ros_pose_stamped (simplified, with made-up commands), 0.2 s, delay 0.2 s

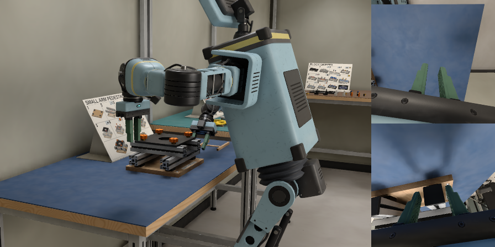R 327 -176 60, 0 68 -74, -100 0 -1, 48. L 302 414 212, 0 0 -100, 23 97 0, 22. Base. Camera -474 1698 525, 41 -89 -17, -91 -42 1
right_pose: {position: {x: 0.3269, y: -0.1762, z: 0.0604}, orientation: {x: -0.660, y: 0.657, z: 0.255, w: 0.258}}
right_gripper: {position: 0.0479}
left_pose: {position: {x: 0.3018, y: 0.4144, z: 0.2118}, orientation: {x: -0.117, y: -0.993, z: 0.000, w: 0.001}}
left_gripper: {position: 0.0217}
base: {forward: 0.0000, left: 0.0000, turn_left: 0.000}

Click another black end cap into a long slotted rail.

right_pose: {position: {x: 0.3241, y: -0.2487, z: 0.0990}, orientation: {x: -0.662, y: 0.697, z: 0.188, w: 0.200}}
left_pose: {position: {x: 0.3016, y: 0.4144, z: 0.2119}, orientation: {x: -0.117, y: -0.993, z: 0.000, w: 0.001}}
base: {forward: -0.0001, left: -0.0002, turn_left: 0.000}
